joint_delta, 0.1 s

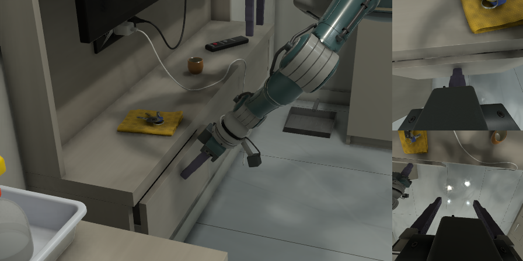R joints 94 7 -84 94 -86 97 -92, 294 17 349, 0 0 -100, 0 -100 0, 80. L joints 31 60 -82 93 -3 -33 89, 371 293 82, 64 0 -77, 0 -100 0, 0. Torso joints 530. Camera -57 1306 762, 33 -82 -46, -93 -35 -3

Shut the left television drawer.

R500500500499500500499500 L530478493460538515469500
